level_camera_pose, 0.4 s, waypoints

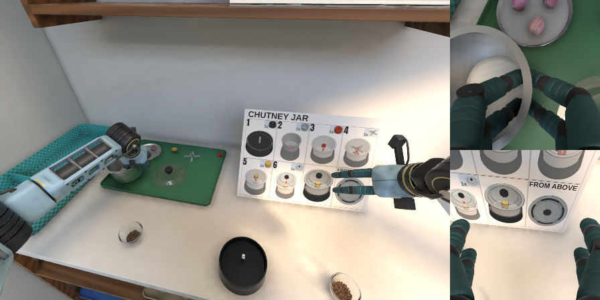R 347 369 335, 3 77 64, 100 0 -4, 112, tips 19 -66 131, 19 66 131, -19 66 131, -19 -66 131. L -324 502 557, -19 85 48, 97 10 21, 0, tips 19 6 129, 19 -6 129, -19 -7 130, -19 5 130. Base. Head 12 38. Camera 560, 0 62 79, 100 0 0
R587592334503577564600500496112t500500500i500500500m500500500r500500500 L419625389481585548597510521000t500500500i500500500m500500500r500500500 B500500500 E500500

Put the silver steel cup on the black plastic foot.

L445604364497585553599511487000t500482490i500528481m500530480r500472480 E501500
